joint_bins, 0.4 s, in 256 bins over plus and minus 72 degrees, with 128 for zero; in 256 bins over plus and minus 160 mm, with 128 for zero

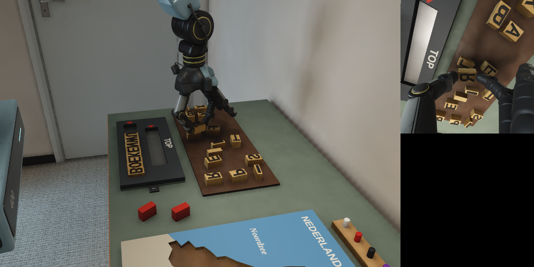R joints -44 39 -16 111 19 29 -1, 608 317 64, 6 1 -100, 96 27 6, 36, tips 0 -31 176, 30 110 169, 0 29 178, -30 111 168. Torso joints 494. Camera 285 -516 536, 32 81 -50, 93 -37 1

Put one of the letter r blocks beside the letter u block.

140 123 148 135 111 120 82 36 128 128 128 128 128 128 128 128 128 128 128 128 128
